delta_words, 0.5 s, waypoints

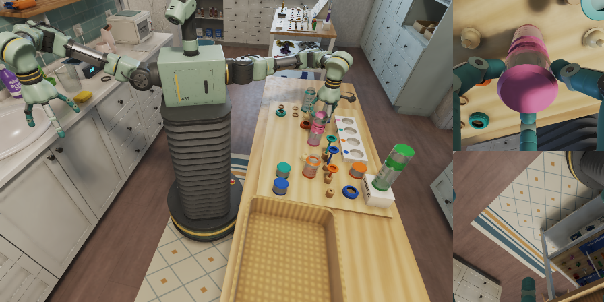R -580 478 663, 0 100 0, 99 0 12, 142, tips 0 -82 147, 71 41 147, -71 41 147. L 421 610 879, 0 100 0, -7 0 -100, 51, tips 0 32 146, 29 -17 146, -29 -17 146. Base. Camera 780, 0 68 73, 100 0 0

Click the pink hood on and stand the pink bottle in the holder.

R left 1 tipaway 0 L left 1 down 26 away 1 close 15t500485495i480511492m519511493
